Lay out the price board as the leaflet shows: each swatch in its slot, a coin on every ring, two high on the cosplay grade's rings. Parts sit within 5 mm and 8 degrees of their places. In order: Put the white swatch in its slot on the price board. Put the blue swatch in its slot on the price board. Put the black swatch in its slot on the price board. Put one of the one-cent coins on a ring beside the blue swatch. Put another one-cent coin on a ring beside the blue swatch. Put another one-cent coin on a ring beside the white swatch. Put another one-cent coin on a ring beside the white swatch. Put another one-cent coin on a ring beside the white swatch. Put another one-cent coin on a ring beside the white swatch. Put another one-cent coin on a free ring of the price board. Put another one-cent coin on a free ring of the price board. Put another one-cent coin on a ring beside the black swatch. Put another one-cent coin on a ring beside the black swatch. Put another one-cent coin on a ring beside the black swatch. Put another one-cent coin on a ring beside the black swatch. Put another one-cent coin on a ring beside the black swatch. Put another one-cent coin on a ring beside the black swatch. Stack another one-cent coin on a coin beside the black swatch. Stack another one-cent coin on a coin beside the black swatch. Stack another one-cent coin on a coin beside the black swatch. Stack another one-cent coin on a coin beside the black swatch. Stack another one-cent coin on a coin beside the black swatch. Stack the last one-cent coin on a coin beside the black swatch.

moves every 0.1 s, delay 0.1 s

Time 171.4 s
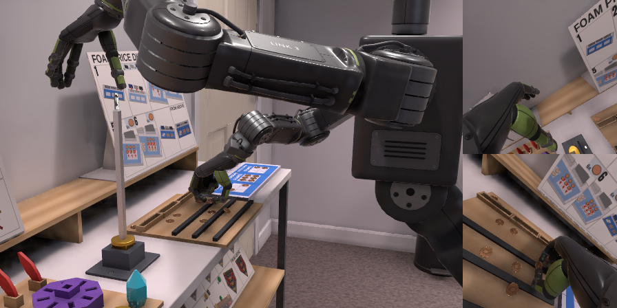C513 R486595533497600502406497534005t518531606i518560608m507544571r490540563l479539557e555557587 L437517474501600500595499469096t515512623i521394624m504394625r487393622l472396602e485501401

R501496500500499500500t500503498m500500497l501501498
R501491500m500500497r500500497l501501498
R502484503500497500500m500500497l500500498
R504481509500494500500
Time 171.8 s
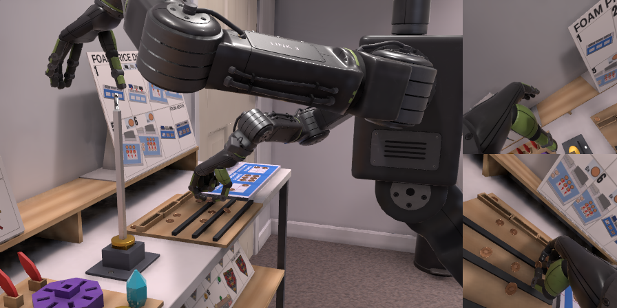C513 R486593533497600501406497533005t518532606i518560609m507544568r490540561l479540555e554556588 L437518474501600500595499469096t515512623i521394624m504394625r487393622l472396602e485501401

R510483525500491500500m500501498r500501498l500501498e522479525
R517488542500488500500e542472535
R521494551500487499500
R522498553499487499500i501494497r499501499
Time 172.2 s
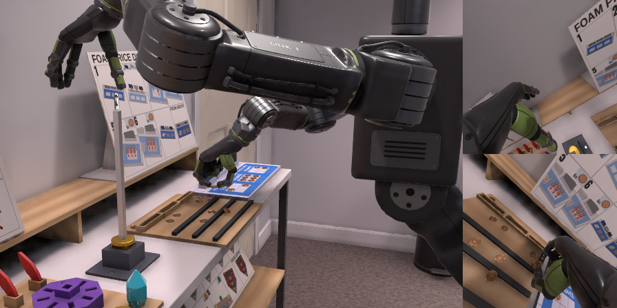C513 R489587544497600502402497521005t518532606i518560609m507544565r490541558l479541552e564548598 L437518474501600500595499469096t515512623i521394624m504394625r487393622l472396602e485501401

R522500553499487499500
R521500552500487500500
R521500552500487500500
R521499552500487499500
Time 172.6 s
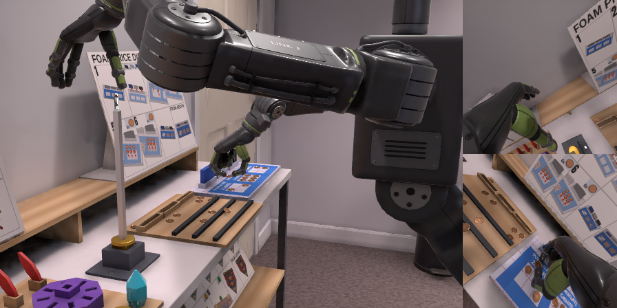C513 R498587567499600501400499501005t518532606i518560609m507545565r490541557l479541552e588535608 L437517474501600500595499469096t515512623i521394624m504394625r487393622l472396602e485501401

R520499552500487499500
R520499552500487500500
R521500552500487500500
R521500552500486499500
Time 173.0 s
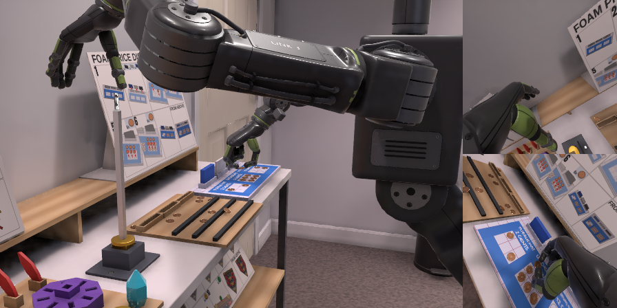C513 R507587590500600501402500481005t518532606i518560609m507545565r490541557l479541552e603524609 L437517474501600500595499469096t515512623i521394624m504394625r487393622l472396602e485501401

R520503551500486499500
R519506546500487500500
R513511531500490500500
R507514514500493500500
